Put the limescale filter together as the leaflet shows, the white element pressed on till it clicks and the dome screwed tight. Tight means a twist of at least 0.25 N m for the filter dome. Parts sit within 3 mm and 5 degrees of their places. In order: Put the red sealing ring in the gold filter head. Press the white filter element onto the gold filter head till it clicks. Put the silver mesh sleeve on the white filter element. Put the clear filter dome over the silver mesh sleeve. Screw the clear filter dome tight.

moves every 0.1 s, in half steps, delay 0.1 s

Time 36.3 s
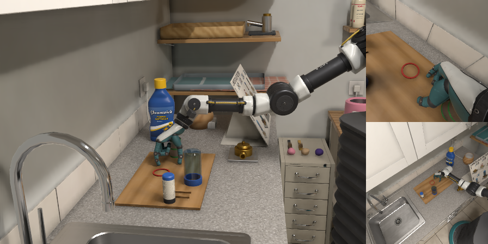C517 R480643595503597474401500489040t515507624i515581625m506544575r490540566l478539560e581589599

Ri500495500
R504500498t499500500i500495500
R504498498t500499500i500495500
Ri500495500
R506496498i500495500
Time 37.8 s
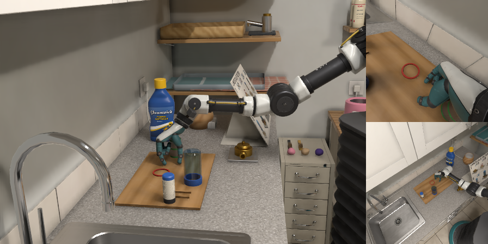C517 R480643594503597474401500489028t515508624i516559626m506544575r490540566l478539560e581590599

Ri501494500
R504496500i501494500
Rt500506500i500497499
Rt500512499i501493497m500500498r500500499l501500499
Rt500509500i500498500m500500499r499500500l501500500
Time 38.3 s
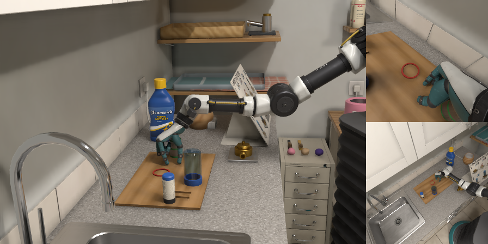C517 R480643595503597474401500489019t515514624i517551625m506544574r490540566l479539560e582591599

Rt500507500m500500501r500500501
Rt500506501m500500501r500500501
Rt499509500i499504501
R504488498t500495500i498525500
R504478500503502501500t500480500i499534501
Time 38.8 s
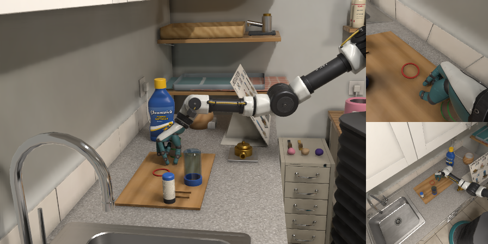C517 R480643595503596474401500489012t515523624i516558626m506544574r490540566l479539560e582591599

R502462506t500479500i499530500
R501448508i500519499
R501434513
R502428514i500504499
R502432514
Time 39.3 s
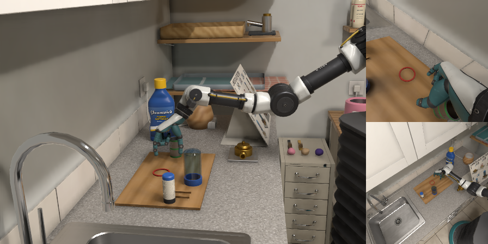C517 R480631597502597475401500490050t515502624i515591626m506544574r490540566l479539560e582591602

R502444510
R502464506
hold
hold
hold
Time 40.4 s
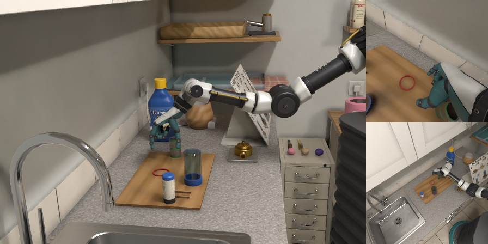C517 R477629589498597474400500509050t515502624i515591625m506544574r490540566l479539560e582591592

R491546447500526500500
R493556462t500505500i500495500
R497554477
R500542485
R501528491501500502500t500504500i500496500m500500499r500500499l500500499
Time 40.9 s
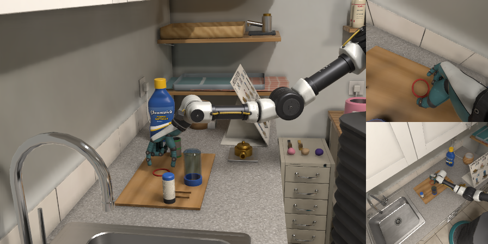C517 R474640579495597475403501524044t515506624i515587625m506544574r490540566l479539560e581589584

R503520492t500499500i500499500m500500499l500500499
R502510495t500501500m500500501l500501500
R505506496m500500501l500500501
Ri500501500r500500501
Rt501505500i500495500
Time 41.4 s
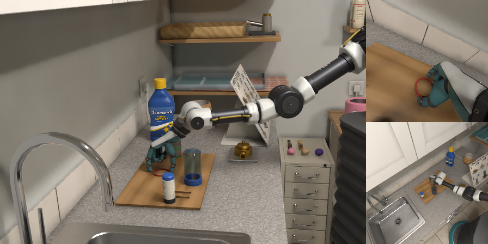C517 R474643578494597475403500524042t514508624i515585625m506544575r490540566l479539560e580588584

hold
hold
Ri500495500
R506504498i500495500
Rt501505500i500495500
R506502498t501500500i500495500
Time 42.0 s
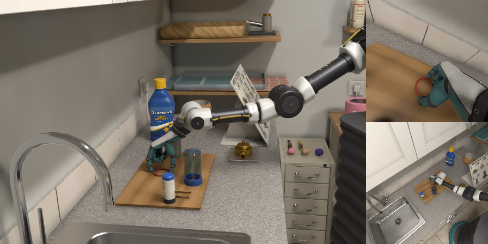C517 R474643578494597475403500524037t515509624i515580625m506544575r490540566l479539560e581588584

R506500498t500499500i500495500
Rt500501500i500499500
R506498498t500506500i501495499m500500499r500500499l500500499
R506496498t500509500i501493499m500500497r500500497l501500497
hold
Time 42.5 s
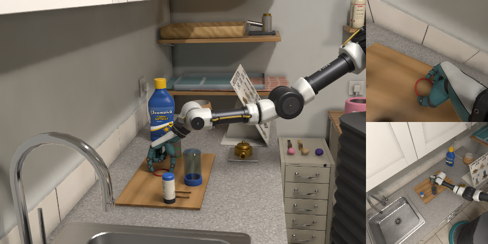C517 R474643578494597475403500524034t515511624i515577625m506544574r490540566l478539560e581589584

R504494498t500508500i500493500m500500497r500500497l501500497
Rt500509499i500493499m500500497r500500497l500500497
Rt500508499i500492499m500500497r500500497
Rt500509499i501491499m500500497r500500497l500501498
Rt500510499i501490498m500500497r500500497l501501498
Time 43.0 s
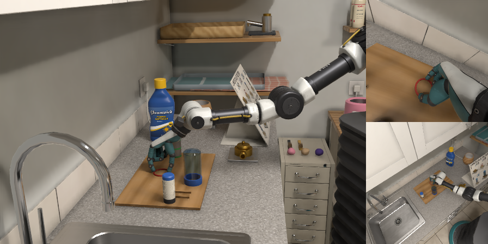C517 R474643578494597475403500524027t515516624i515573625m506544569r490540561l479539555e581589584

Rm500500497l501501498
R504488500m500500497r500501498l500501498
R506472500
R517450504501504502500m500501498r500501499l500501499
R534434509500508500500
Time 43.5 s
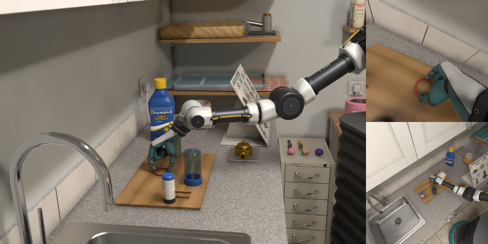C517 R474640578494597475403500524027t515516625i515573625m506544565r490541558l479541552e582591584

R555432516500514500500m500501498r499501499l500501499
R577436524500520500500
R596448531500526500500
R604460537500530500500r500502499
R607468542499534498500
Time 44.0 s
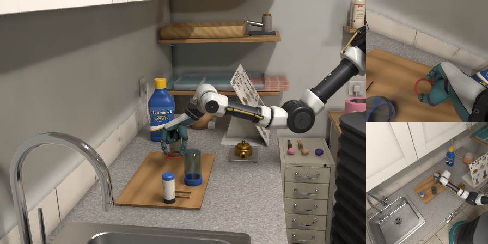C517 R490627584489597476408499539028t515516625i515573625m506545562r490542557l478542551e596607586

R607476544499538498500
R607482544501538497500
R608488546502540499500
R606492547500540500500
R606496551499540498500
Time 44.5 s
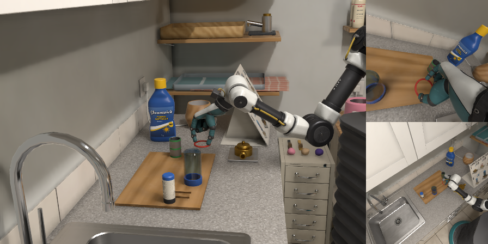C517 R515623595482597481424499565028t515516625i515573625m506545562r490543556l478542551e613618588

R604498552499538498500
R602502557501536497500
R600508558502534499500
R595514560502530499500
R584518556500524500500
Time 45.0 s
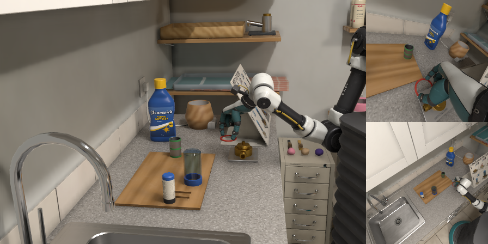C517 R539624609477596486446500584028t515516625i515572625m506545562r490543556l478542551e630625597

R561524546499518498500
R538526529
R516516513501506497500
R505506502502502499500
hold
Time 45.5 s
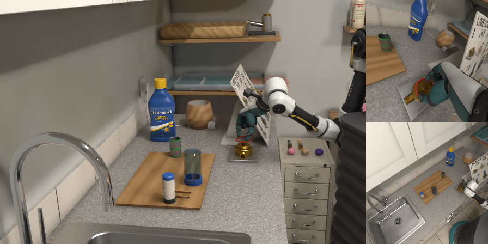C517 R550629618477597488456500590028t515516625i515572625m506545562r490543556l478542551e639626606

hold
hold
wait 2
R498498496
R497498497
hold
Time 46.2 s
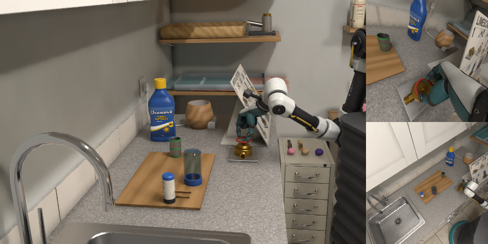C517 R549629618477597489456500590028t515516625i515572625m506545562r490543556l478542551e639626605

hold
hold
R502508499
R503518501
R503522501
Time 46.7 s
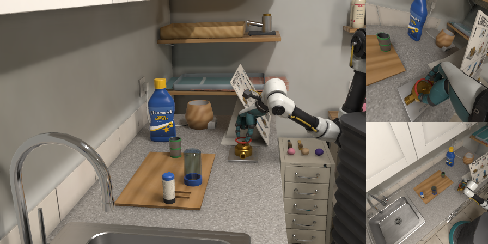C517 R549631618477597489456500590028t515516625i515572625m506545562r490543556l478542551e640626606

R502518499
R501516497
R501514497
R501508497
hold
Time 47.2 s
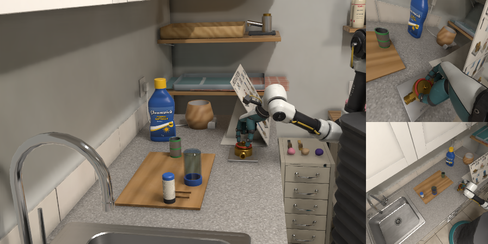C517 R549635618477597489456500590028t515516625i515573625m506545562r490543556l478542551e643626606

hold
R499498498
hold
Rt501508499i501493499m500500501r500500501
Rt500501500i500502500m500499505r500499502l500500502
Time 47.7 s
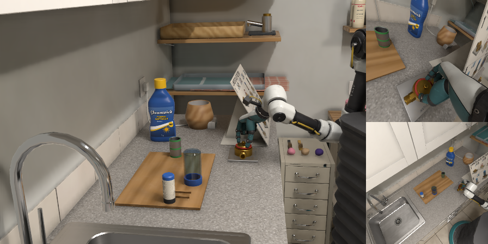C517 R549635618477597489456500590028t515516625i515572625m506545563r490543556l478542551e643626606

Rt500493500i500511500m500499506r500499505l501497505
Rt500490500i500515500m500498508r500498505l501496506
Ri500512500m500499507l501498506
Rm500500505r500500502
Rr500500502
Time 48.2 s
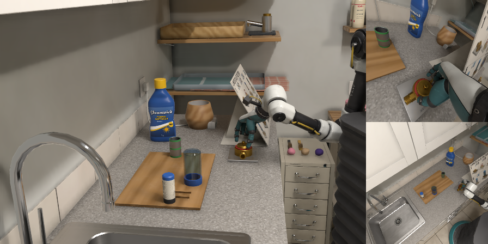C517 R549635618477597489456500590044t515507625i515587625m506543574r490541563l479539559e643626606

Rr500500502
Rr500500502
Rr500500502
R504486498
R507468501r500499501
R500442494498496501500t500503500i500496500
R483422479499490503500t501516499i501483499m500500498r500500499l500500499
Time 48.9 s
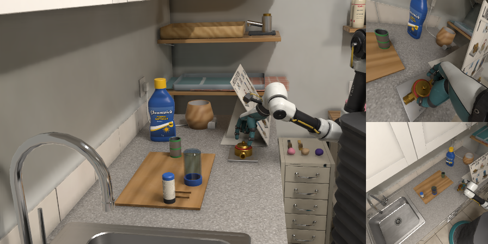C517 R550631618477597488455500590043t515507625i515587625m506543574r490540566l479539559e641626607

R459416459499482503500t500504500i500495500m500500501r500500501l500500501
R438426439497476503500t501519498i501483498m500500498r500500498l500500499
R423442426497470503500t499494500i499507500m500500501r500500501l500500501
R417456420496464506500
R417464420494462507500i499511501
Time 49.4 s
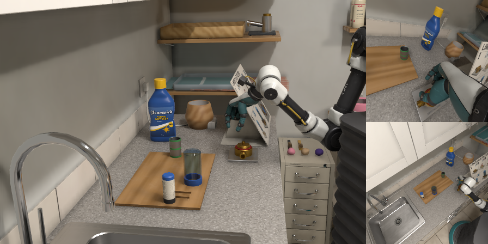C517 R536615604477596481438500578032t515514624i515580625m506543574r490540566l479539560e622622593

R420470423492460508500t500496500
R423474424492460508500
R424478421492458508500
R428480422492458508500
R430484421492458506500
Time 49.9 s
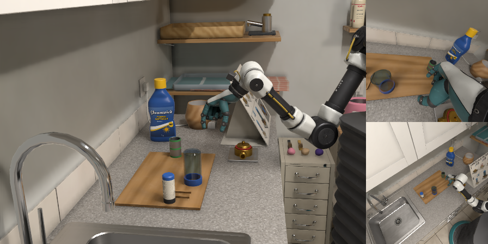C517 R517609586481593469416500554038t515510624i515583626m506543574r490540566l479539560e609616585

R430486421492458506500
R430488421492460506500
R430488416491460504500
R429490413491460504500
R428490406491460504500
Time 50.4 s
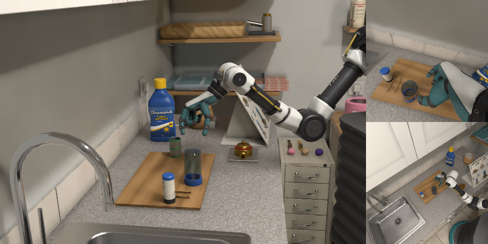C517 R500607566491590458402500522038t515510624i515583626m506543574r490540566l479539560e596606580

R429494402490462502500
R434496400490464502500
R436502399492468501500
R449508409494476500500
R465514428496484502500
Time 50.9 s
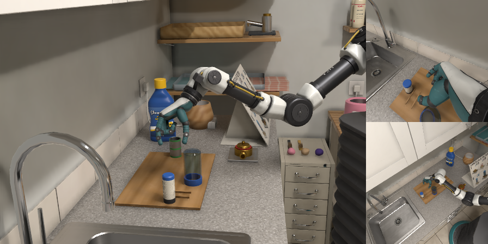C517 R484607543504587451400501494038t515510624i515583626m506543574r490540566l479539560e583589574

R483514453496490502500
R494508476
R501502493
hold
hold
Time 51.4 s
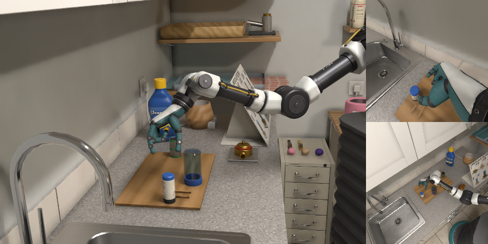C517 R482609537505586450401500489038t515510624i515583626m506543574r490540566l479539560e582585572

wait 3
R504496498
hold
hold
R505516491
R507538482
R510560472502500499500
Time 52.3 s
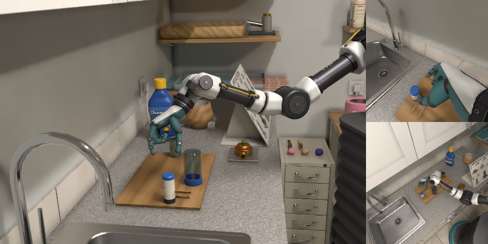C517 R482612535505586450401500489038t515510624i515583626m506543574r490540566l479539560e582586571

R508562468t500506500i500495500
R508558466
R507550469i500495500
R504540474t500505500i500495500l500500499
R505528481t501515498i501485498m500500498r500500497l500500498
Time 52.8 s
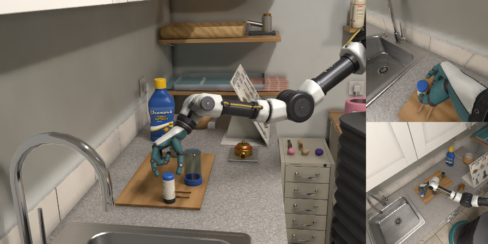C517 R483626528506587451401500489029t515516624i515577626m506543574r490540566l479539560e584588568

R504514488t500499500i500500499m500500501r500499500l501500500
Rt500496500i500505500m500500501r500500501
Rt499492501i499508501l500500501
Rt500503500i500497500
Ri500495500
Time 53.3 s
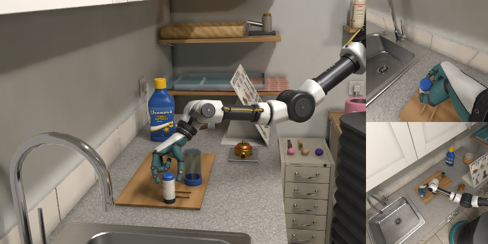C517 R483628527506587451401500489028t515517624i515577625m506543574r490540566l479539560e584587567

Rt500506500i500495500
Rt500504500i500496500
Rt500504500i500495500
Rt500504500i500495500
Rt499500500i500499500
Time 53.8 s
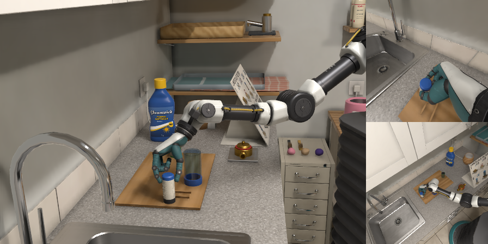C517 R483628527505587451401500489019t515523625i515570626m506543574r490540566l478539560e584587567

Rt501515496i502486496m500500498r500500498l501500499
Rt503529490i504472490m500500497r500500497l501500497
Rt505539483i506463483m500500497r500500497
Rt504538484m500500497r500500497l501500497
Ri507462483m500500497r500500497l501500497
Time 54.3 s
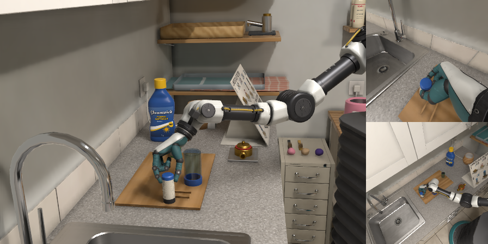C517 R483628527506587451401500489015t515526624i515569625m506543571r490540563l479539557e584587567

R502494499m500500497r500500497
Rm500500497r500500497l500500498
Rm500500497r500500497l500500498
hold
Rm500500497r499501498l500501498
hold
